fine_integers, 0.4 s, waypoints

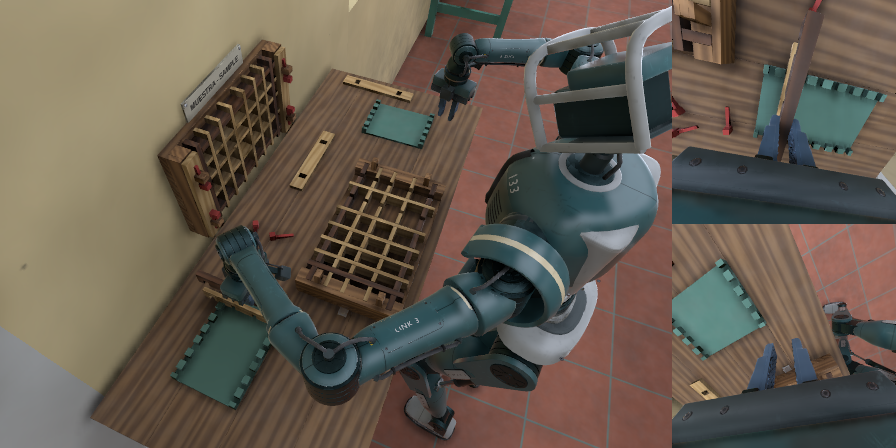R 420 -339 172, 0 0 -100, -100 1 0, 22. L 476 425 133, 0 0 -100, -23 97 0, 13. Base. Camera 59 678 1039, 35 -47 -81, -79 -61 1
42006,-33948,17191,22075,-22286,25,2227,47564,42516,13344,-3701,31154,20,1311,0,0,0

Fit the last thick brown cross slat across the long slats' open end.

42034,-33976,17193,22078,-22289,19,2227,45996,28136,14406,-3685,31199,11,23,-8,-26,4
